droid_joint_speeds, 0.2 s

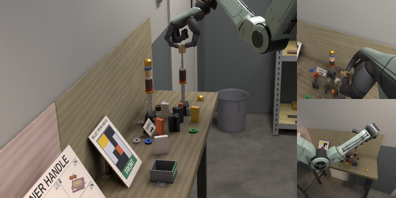R joints 73 29 88 44 -104 -28, 393 -464 261, 14 39 -91, 94 -35 -1, 10, tips 22 36 128, 24 75 131, 8 54 76, -14 51 67. Torso joints 767. Camera 732 1297 748, -11 -93 -36, -99 13 -5

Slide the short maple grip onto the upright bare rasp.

[0.00, -0.02, -0.05, -0.02, 0.05, -0.03, 1.00, 0.000, 0.000, 0.000, 0.000, 0.000, 0.000, 0.000, 0.000, 0.000, 0.000, 0.000, 0.000, 0.000]
